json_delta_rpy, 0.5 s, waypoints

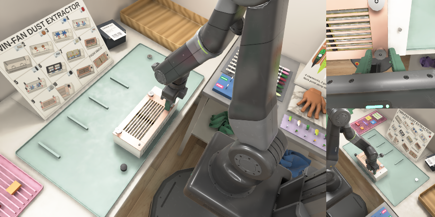R 372 -119 92, 0 0 -100, 2 -100 0, 36. Base. Camera 205 380 790, 21 -54 -82, -85 -51 12

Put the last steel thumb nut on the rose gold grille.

{"arm": {"position": {"x": 12.4, "y": -12.1, "z": 35.3}, "rotation": {"roll": 0.0, "pitch": 0.0, "yaw": 7.1}, "grip": 0.37}, "base": {"forward": 0.2, "left": 0.0, "turn_left": 0.0}}
